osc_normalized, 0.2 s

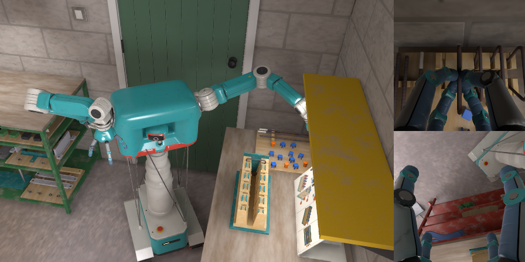R 322 -269 289, 0 0 -100, 0 100 0, 126, tips 0 -73 123, 72 0 123, 0 72 123, -72 0 123. L 393 771 147, 29 51 -81, 90 15 41, 3, tips 0 10 123, 11 0 123, 0 -6 123, -6 0 122. Base. Camera 1494 -293 1287, -74 26 -62, 33 95 1

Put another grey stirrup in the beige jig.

[0.000, 0.000, 0.000, 0.000, 0.000, 0.000, -1.00, 0.000, 0.000, 0.000, 0.000, 0.000, 0.000, 0.000, 0.000, 0.000, 0.000, 0.000, 0.000, -0.042, -0.043, 0.128, 0.037, 0.019, -0.001, 1.00, 0.000, 0.000, 0.000, 0.000, 0.000, 0.000, 0.000, 0.000, 0.000, 0.000, 0.000, 0.000, 0.000, 0.000, 0.000]
